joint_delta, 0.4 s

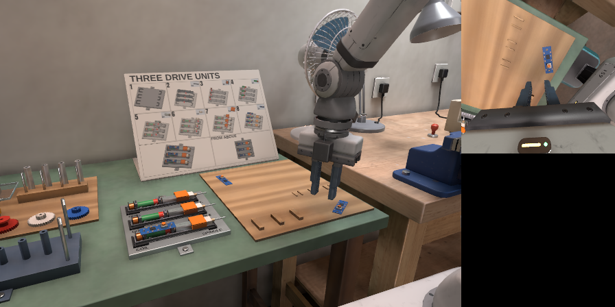R joints -9 2 140 1 38 64, 367 49 895, 0 2 -100, -84 -55 -1, 26. Torso joints 417. Camera -95 420 1172, 89 -32 -33, -34 -94 0

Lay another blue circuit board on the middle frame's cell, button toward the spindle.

R587494508493502379500
